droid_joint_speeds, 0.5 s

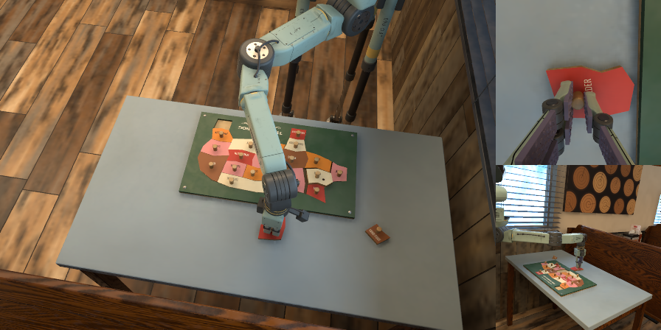R joints 48 92 -97 72 -85 84 -58, 836 -135 32, 0 0 -100, -99 15 0, 12. Torso joints 605. Base. Camera 1260 -143 1069, -51 -8 -86, -16 99 0

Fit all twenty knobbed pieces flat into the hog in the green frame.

[0.28, 0.17, 0.11, 0.47, 0.10, 0.09, 0.19, 0.94, 0.000, 0.000, 0.000, 0.000]
